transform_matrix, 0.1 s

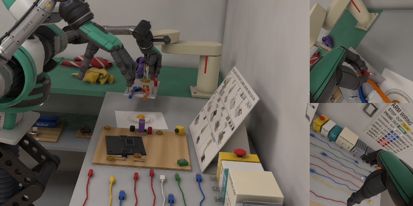R 396 -472 388, 0 0 -100, 100 0 0, 96, tips 15 -12 123, 21 106 124, 4 106 125, -13 107 122, -28 104 102. L 463 416 174, 0 0 -100, -37 -93 0, 5, tips 16 -36 124, 24 -56 125, 6 -55 125, -10 -42 56, -22 -42 51. Base. Camera 566 -1638 713, -4 95 -31, 99 7 8
right matrix: 0.000 1.000 0.000 0.396 1.000 0.000 0.000 -0.472 0.000 0.000 -1.000 0.388; gripper: 0.096; thumb: 0.015 -0.012 0.123; index: 0.021 0.106 0.124; middle: 0.004 0.106 0.125; ring: -0.013 0.107 0.122; little: -0.028 0.104 0.102
left matrix: 0.930 -0.368 0.003 0.463 -0.368 -0.930 0.003 0.416 0.002 -0.004 -1.000 0.174; gripper: 0.005; thumb: 0.016 -0.036 0.124; index: 0.024 -0.056 0.125; middle: 0.006 -0.055 0.125; ring: -0.010 -0.042 0.056; little: -0.022 -0.042 0.051
base: 0.000 0.000 0.000

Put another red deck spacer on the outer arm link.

left matrix: 0.935 -0.355 0.002 0.464 -0.355 -0.935 0.010 0.426 -0.001 -0.010 -1.000 0.164; gripper: 0.000; thumb: 0.017 -0.057 0.115; index: 0.021 -0.044 0.120; middle: 0.006 -0.045 0.120; ring: -0.011 -0.042 0.057; little: -0.021 -0.041 0.051
base: 0.000 0.000 0.001
